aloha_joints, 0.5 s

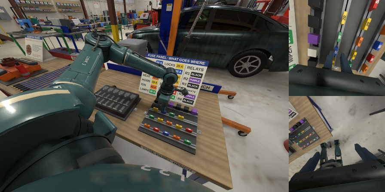R joints 153 35 -120 87 -42 105 -135, 393 -200 440, 0 0 -100, 0 -100 0, 110. L joints 110 48 -125 105 98 -68 -20, 450 241 69, 0 0 -100, -95 -31 0, 22. Torso joints 350. Base. Head 43 40. Camera 91 58 488, 56 52 -64, 68 -73 0
[1.919, 0.829, -2.184, 1.834, 1.715, -1.182, -0.355, 0.20, 2.671, 0.606, -2.095, 1.512, -0.732, 1.829, -2.364, 1.00, 0.350, 0.000, 0.000, 0.000, 0.751, 0.698]

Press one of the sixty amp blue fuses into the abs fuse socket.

[1.833, 0.831, -2.128, 1.806, 1.664, -1.185, -0.350, 0.14, 2.670, 0.608, -2.095, 1.519, -0.733, 1.824, -2.362, 1.00, 0.352, 0.000, 0.000, 0.000, 0.749, 0.697]
